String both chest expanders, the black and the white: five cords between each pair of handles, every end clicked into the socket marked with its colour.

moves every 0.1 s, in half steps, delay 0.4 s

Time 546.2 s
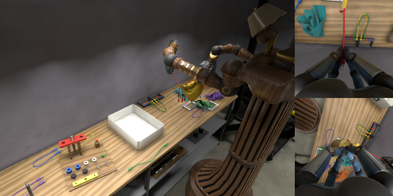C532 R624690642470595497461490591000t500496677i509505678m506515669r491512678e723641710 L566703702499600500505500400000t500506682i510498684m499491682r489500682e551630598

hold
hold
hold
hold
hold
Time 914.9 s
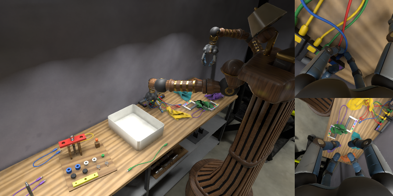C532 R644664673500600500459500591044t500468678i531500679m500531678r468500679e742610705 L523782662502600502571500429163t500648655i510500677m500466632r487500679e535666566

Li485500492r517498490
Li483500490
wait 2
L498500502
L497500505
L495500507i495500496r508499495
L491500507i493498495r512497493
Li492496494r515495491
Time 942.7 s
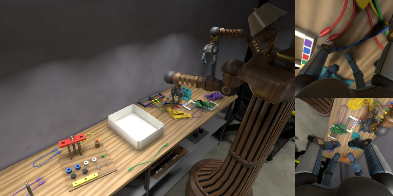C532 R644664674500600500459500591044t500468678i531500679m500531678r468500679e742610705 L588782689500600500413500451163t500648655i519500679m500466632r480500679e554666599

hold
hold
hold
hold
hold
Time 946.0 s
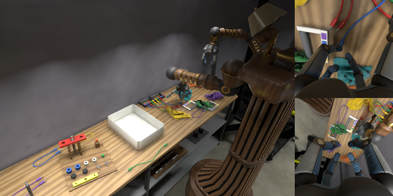C532 R644664674500600500459500591044t500468678i531500679m500531678r468500679e742610705 L601771691500600500402500481163t500648655i519500679m500466632r480500679e558660605

L498522488500476500500
L499526494500490500500
L500520498
L499510496
hold
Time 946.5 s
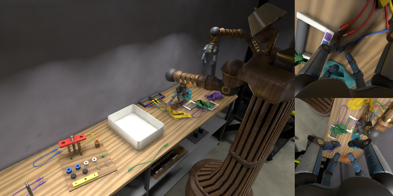C532 R644664674500600500459500591044t500468678i531500679m500531678r468500679e742610705 L600778687500600500416500446163t500648655i519500679m500466632r480500679e556664602

hold
Li501500501r500500501
Li502500502r501500501
hold
L502502498i503501502
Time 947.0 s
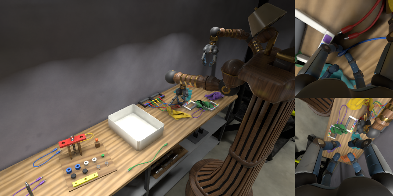C532 R644664674500600500459500591044t500468678i531500679m500531678r468500679e742610705 L600782686500600500418500442163t500648655i519500678m500466632r480500679e557667602

Li504501501r500501500
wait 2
L501500496500504500500i500499500r498499499e505498505
L502496498500510500500r497499499
L502496500500520500500
L502496502500524500500r499500501
L502500502500518500500r501500501
L500504500500508500500
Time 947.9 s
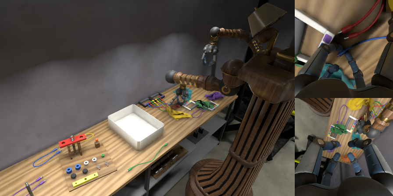C532 R644664674500600500459500591044t500468678i531500679m500531678r468500679e742610705 L600782687500600500418500443163t500648655i520500679m500466632r481500679e557666602

hold
Li500501500r501501500
Lr501501500
Li500502500
Li500502501r501501500
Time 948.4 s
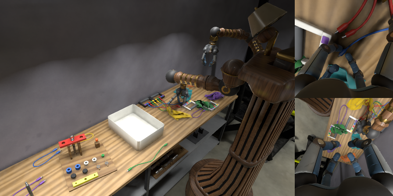C532 R644664674500600500459500591044t500468678i531500679m500531678r468500679e742610705 L601782687500600500410500457163t500648655i520499679m500466632r480500679e558666603

Li501502501
Lr500501501
Li501499500r499499500
Li502499500r498499500
Lr496498500
Li492499499r508499499
Li488500496r513500495
hold
Lr508500495
hold
Li493500496r507500496
hold
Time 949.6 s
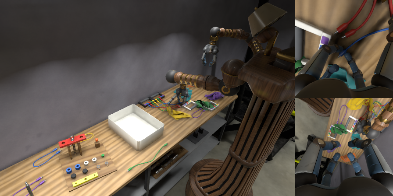C532 R644664674500600500459500591044t500468678i531500679m500531678r468500679e742610705 L601782687500600500410500457163t500648655i515499678m500466632r485499678e558666603

hold
hold
hold
L500492498
L500484498
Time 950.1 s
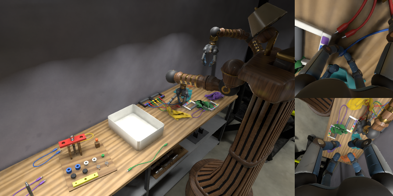C532 R644664674500600500459500591044t500468678i531500679m500531678r468500679e742610705 L601782687500600500410500457163t500648655i515500678m500466632r486499677e558666603

L501478496
L499480496e498488502
L500486498
hold
hold
hold
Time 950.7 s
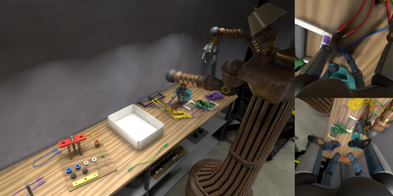C532 R644664674500600500459500591044t500468678i531500679m500531678r468500679e742610705 L601779687500600500410500457163t500648655i515500678m500466632r486499677e557665603

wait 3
L500486498
L496476499
L481472507502490502500
L462476516505478503500
L449486522505472505500e500492502
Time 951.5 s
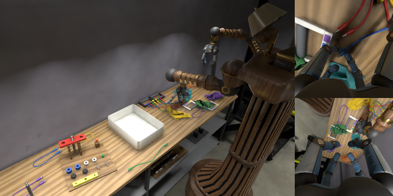C532 R644664674500600500459500591044t500468678i531500679m500531678r468500679e742610705 L601778687500600500410500457163t500648655i515500678m500466632r486499677e557663603

L441496525505468505500e502498502
L439498527505468505500e504506501
L441500525505468507500e507508503
L441500525507466507500e510506511
L439498525507466507500
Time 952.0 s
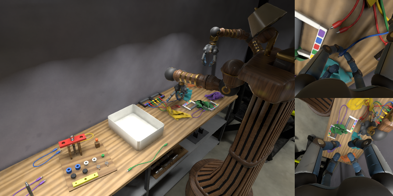C532 R644664674500600500459500591044t500468678i531500679m500531678r468500679e742610705 L593773691497600502417499445163t500648655i515500678m500466632r486499677e555660602

L439496527507468507500
L439498525505468507500
L439500525505466507500
L441498525507466507500e521508519
L445498524507468507500e526508524
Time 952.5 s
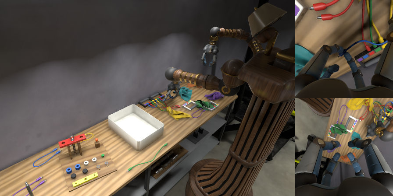C532 R644664674500600500459500591044t500468678i531500679m500531678r468500679e742610705 L576773699491599505439498421163t500648655i515500678m500466632r486499677e556661603

L449498522505472505500e528514522
L468506513505484503500e520518515
L488512504503494504500e518516512
L498508498
hold
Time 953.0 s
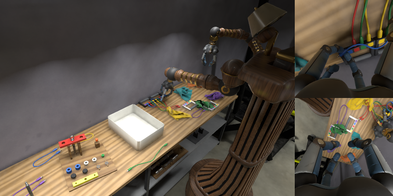C532 R644664674500600500459500591044t500468678i531500679m500531678r468500679e742610705 L559773707483598505467499406163t500648655i515500678m500466632r486499677e560662607

hold
hold
hold
hold
hold
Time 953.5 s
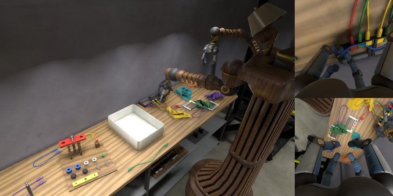C532 R644664674500600500459500591044t500468678i531500679m500531678r468500679e742610705 L555775709481598505475500403163t500648655i515500678m500466632r486499677e563665609

L501500496
L503502495
L501504496502498502500
L501506496
L499506496500500502500
L499508496501500504500
L499508496
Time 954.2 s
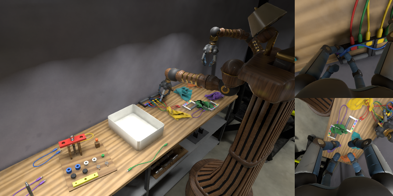C532 R644664674500600500459500591044t500468678i531500679m500531678r468500679e742610705 L555775709480598506475501403163t500648655i514500677m500466632r485499678e562665608

L497510496500500502500i497500499
L497510496500500502500
L497510496
L497510496500500502500i498500500r510500495
hold
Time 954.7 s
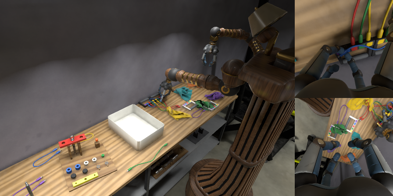C532 R645664674500600500459500591044t500468678i531500679m500531678r468500679e742610705 L555776709478597506475501403163t500648655i512500675m500466632r484499678e563665608

L497510496
hold
hold
L497512496
hold
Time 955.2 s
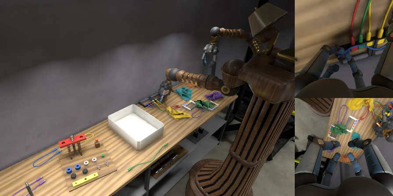C532 R645664674500600500459500591044t500468678i531500679m500531678r468500679e742610705 L555776709477597507475501403163t500648655i511500675m500466632r483499678e563665609

hold
L497514496
hold
hold
L497516496
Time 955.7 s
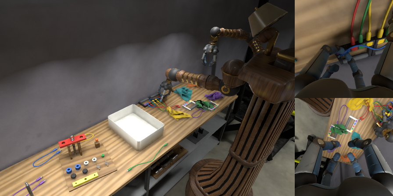C532 R645664673500600500459500591044t500468678i531500679m500531678r468500679e742610705 L555776709477597507475501403163t500648655i511500675m500466632r483499679e563665609

hold
hold
L497510494
L497502494
L497496496
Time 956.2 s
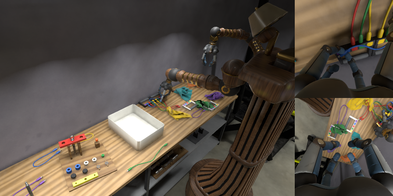C532 R645664673500600500459500591044t500468678i531500679m500531678r468500679e742610706 L555776709477597507475501403163t500648655i511501674m500466632r483499679e563665609

L499492496
L499492496
Li496500498
Li494500497r507500496
Li493500496r505500497
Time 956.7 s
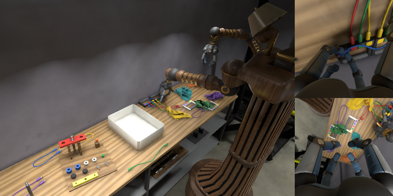C532 R644664674500600500459500591044t500468678i531500679m500531678r468500679e742610706 L555776709477597506475501403163t500648655i512500676m500466632r484499678e562665608

Li489500496r512501494
Li484500490r516502490
hold
Lr516501490
hold
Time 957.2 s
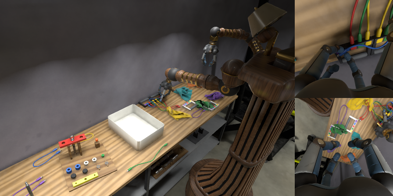C532 R644664674500600500459500591044t500468678i531500679m500531678r468500679e742610705 L555775709477597506475501403163t500648655i514500677m500466632r486499677e562664608

Li485499491
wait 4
L501498494500508498500
L503498493499516496500
L503498493501518494500
L503498493501516494500
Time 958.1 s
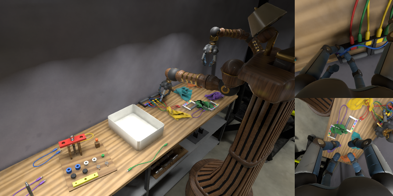C532 R644664674500600500459500591044t500468678i531500679m500531678r468500679e742610705 L555775709477597506475501403163t500648655i514501677m500466632r487499677e562664608

L501498494e500502500
L499498496500502498500e507500507
hold
hold
hold
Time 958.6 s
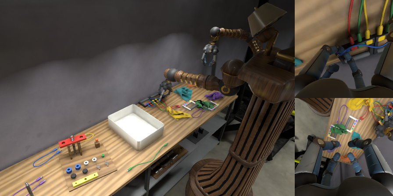C532 R644664674500600500459500591044t500468678i531500679m500531678r468500679e742610705 L556775708482598509463502407163t500648655i514501677m500466632r487499677e559664605

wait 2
L501500496
L503504495500502502500
L501504496
L502504498502500502500
L502508498
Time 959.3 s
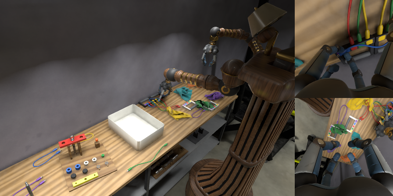C532 R644664674500600500459500591044t500468678i531500679m500531678r468500679e742610705 L556775708483598509463502407163t500648655i514501677m500466632r487499677e559664605

L501510496502500502500
L502512498
L502512498500500502500
L501514496500500502500
hold
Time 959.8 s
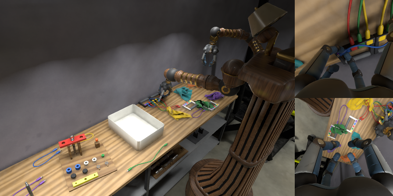C532 R644664673500600500459500591044t500468678i531500679m500531678r468500679e742610705 L556776708481598510462502408163t500648655i513501677m500466632r487499677e559664605

hold
L499516496500500500500i486499492
hold
hold
hold
L499518496
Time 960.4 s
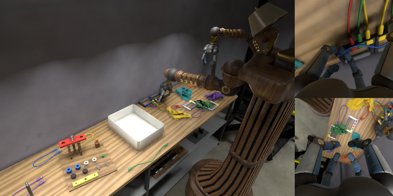C532 R644664673500600500459500591044t500468678i531500679m500531678r468500679e742610705 L556776708479597511462502408163t500648655i513501676m500466632r486500677e559664605

hold
hold
L499510496
L499500496
L501492496500496500500
L503484493500490500500
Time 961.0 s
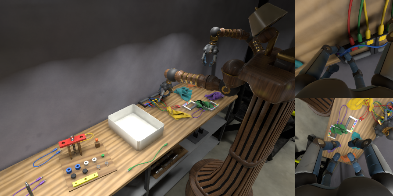C532 R645664673500600500459500591044t500468678i531500679m500531678r468500679e742610706 L556776708479597511462502408163t500648655i512502676m500466632r486500677e559664605

L505484491500478498500
L508490489501468496500
L510496486501464496500e512504510
L508498487500464498500e516502516
L508498489500464498500e516508514
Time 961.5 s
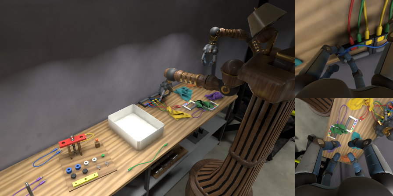C532 R644664674500600500459500591044t500468678i531500679m500531678r468500679e742610705 L556774707478597510467502406163t500648655i513501677m500466632r486499677e558663605

L508498489499464496500e516512512
L508500487499464496500e516512512
L508500485500464498500
L508498485500464498500
L508496487502464498500
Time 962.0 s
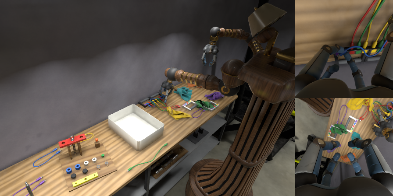C532 R644664674500600500459500591044t500468678i531500679m500531678r468500679e742610705 L558774704479598503502503400163t500648655i513501677m500466632r486499677e560663606

L508498489502462498500
L506500487499462496500e514508510
L506498487499464496500
L506496487502464498500
L508498487500464498500
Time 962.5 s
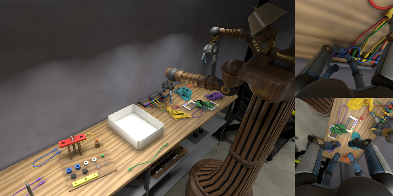C532 R644664674500600500459500591044t500468678i531500679m500531678r468500679e742610705 L561774701482598496537503407163t500648655i513501677m500466632r486499677e561664607

L508502487499466496500
L506514489502474498500
L503524492500482500500
L503526493500490500500
L501522496
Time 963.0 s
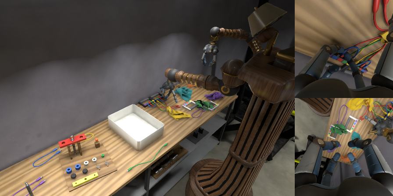C532 R644664674500600500459500591044t500468678i531500679m500531678r468500679e742610705 L563774698487599490568502426163t500648655i513501677m500466632r486499677e561665607

L499512496e511508508
L500502498
hold
hold
hold
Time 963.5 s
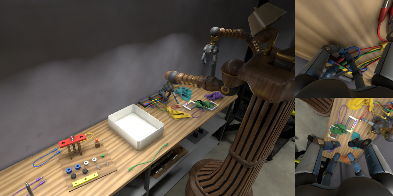C532 R644664674500600500459500591044t500468678i531500679m500531678r468500679e742610705 L564780696489599489576501435163t500648655i513501677m500466632r486499677e563670607

Li484499490r516501490
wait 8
L500486498
L500472498
L500464498500506500500
L498464500500516500500
L495476505500526500500
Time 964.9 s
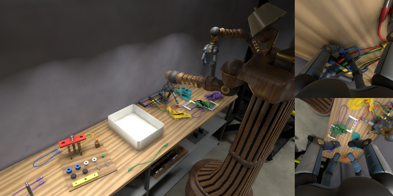C532 R644664674500600500459500591044t500468678i531500679m500531678r468500679e742610705 L563780697489599489576501435163t500648655i513501677m500466632r486499677e563670607

L495492507500532500500e507494507
L495500507500534502500
L495498507500534502500
L495496507500534502500
L493496507500534502500
